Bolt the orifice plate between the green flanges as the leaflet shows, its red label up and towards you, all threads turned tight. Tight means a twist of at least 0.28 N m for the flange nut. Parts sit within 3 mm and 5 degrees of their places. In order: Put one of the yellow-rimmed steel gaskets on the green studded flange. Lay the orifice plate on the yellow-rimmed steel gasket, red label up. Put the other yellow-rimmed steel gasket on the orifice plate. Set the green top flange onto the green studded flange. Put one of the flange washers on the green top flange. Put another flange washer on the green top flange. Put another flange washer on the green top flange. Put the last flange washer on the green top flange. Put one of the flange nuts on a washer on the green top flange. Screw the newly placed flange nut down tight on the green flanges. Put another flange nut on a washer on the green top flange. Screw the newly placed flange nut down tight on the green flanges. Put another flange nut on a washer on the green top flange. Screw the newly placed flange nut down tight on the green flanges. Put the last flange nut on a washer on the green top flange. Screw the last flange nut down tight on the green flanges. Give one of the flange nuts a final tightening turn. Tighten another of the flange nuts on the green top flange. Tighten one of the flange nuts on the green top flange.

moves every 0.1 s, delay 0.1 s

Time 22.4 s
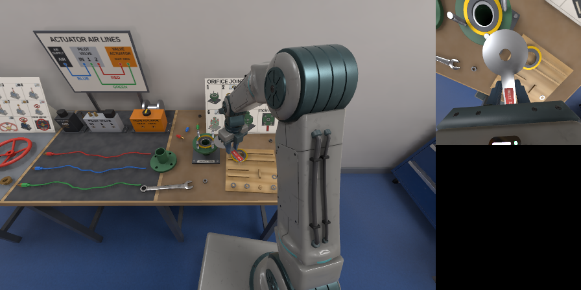C548 R514653378500600499587500549028e531538311

R448497516500532500500
R455500514501527500500
R468505510501516501500
R479507506501506501500
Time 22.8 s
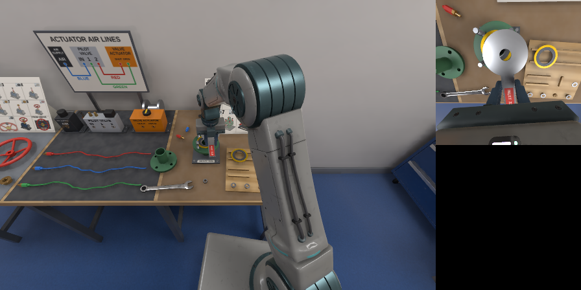C548 R493652384501600499600499505028e518544315

R491505503
R497502501500500500500
hold
hold
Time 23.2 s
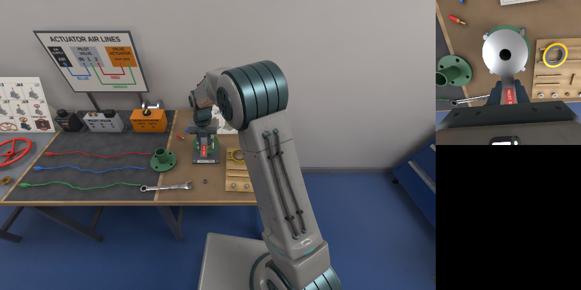C548 R487654386500600500600500499028e515547317

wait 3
R500501501
R501504501
R501506500
R500506500
